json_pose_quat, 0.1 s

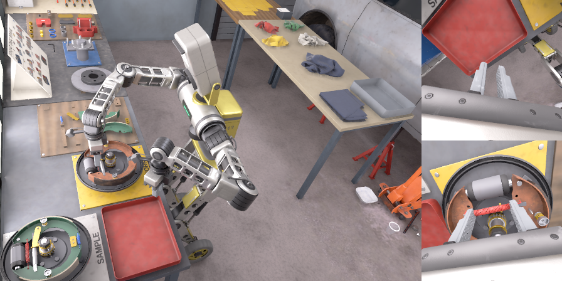R 500 45 129, 0 0 -100, 2 -100 0, 63. L 329 342 234, 0 0 -100, -76 -65 0, 19. Base. Camera 572 998 1165, -38 -62 -68, -91 36 18
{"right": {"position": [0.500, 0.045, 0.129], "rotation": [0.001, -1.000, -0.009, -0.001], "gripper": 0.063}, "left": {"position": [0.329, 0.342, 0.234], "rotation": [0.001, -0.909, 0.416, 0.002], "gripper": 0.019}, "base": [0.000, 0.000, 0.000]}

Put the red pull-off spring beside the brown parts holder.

{"right": {"position": [0.509, 0.024, 0.152], "gripper": 0.053}}
